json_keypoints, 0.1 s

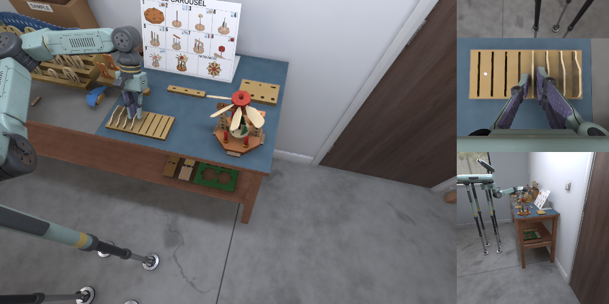R 541 -173 892, -44 0 -90, 0 100 0, 14. Base. Camera 89 -627 1541, 50 12 -86, 24 -97 0
{"arm": {"points": [593.9, -173.4, 1000.3, 541.2, -190.1, 892.4, 541.3, -156.1, 892.5]}, "base": [0.0, 0.0, 0.000]}

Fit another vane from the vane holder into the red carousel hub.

{"arm": {"points": [593.8, -173.4, 1000.3, 541.2, -183.1, 892.5, 541.3, -163.1, 892.5]}}
